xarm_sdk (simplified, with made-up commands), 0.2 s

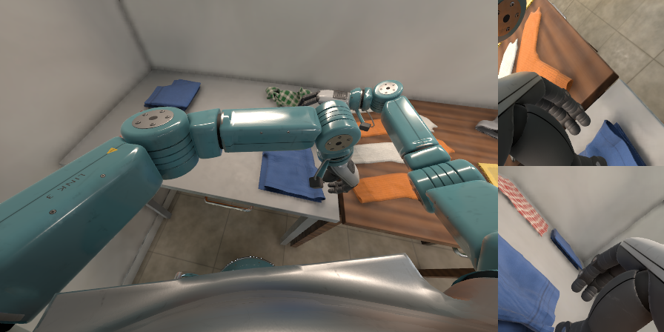R 623 -266 896, 33 43 -84, 29 80 52, 37, tips 15 21 124, 21 73 125, 4 73 125. L 336 -230 889, 15 17 -97, 25 95 20, 38, tips 15 -20 124, 21 -73 125, 4 -73 125. Base. Head -6 57. Camera 156 -7 1303, 54 -5 -84, -10 -100 0
right.set_servo_cartesian([622.8, -266.3, 896.2, 148.3, 7.9, 155.0])
right.set_gripper_position(331)
right.move_thumb(14.9, 20.9, 124.4)
right.move_index(21.4, 73.2, 125.1)
right.move_middle(4.0, 73.2, 125.2)
left.set_servo_cartesian([336.1, -230.0, 888.9, 168.1, 5.6, 164.1])
left.set_gripper_position(338)
left.move_thumb(14.9, -20.3, 124.1)
left.move_index(21.3, -73.5, 125.3)
left.move_middle(4.2, -73.4, 125.0)
base.move(0.0, 0.0, 0.0)
head.move(-5.6, 57.2)

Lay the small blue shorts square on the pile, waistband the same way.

right.set_servo_cartesian([617.6, -270.4, 899.9, 150.0, 7.5, 151.7])
right.set_gripper_position(500)
right.move_thumb(14.9, 11.2, 124.3)
right.move_index(21.4, 82.8, 125.0)
right.move_middle(4.1, 82.6, 125.2)
left.set_servo_cartesian([342.1, -219.6, 891.9, 168.6, 5.7, 166.1])
left.set_gripper_position(504)
left.move_thumb(15.0, -11.0, 124.1)
left.move_index(21.3, -83.3, 125.3)
left.move_middle(4.2, -82.9, 124.9)
base.move(0.0, 0.2, 0.0)
head.move(-5.5, 57.2)
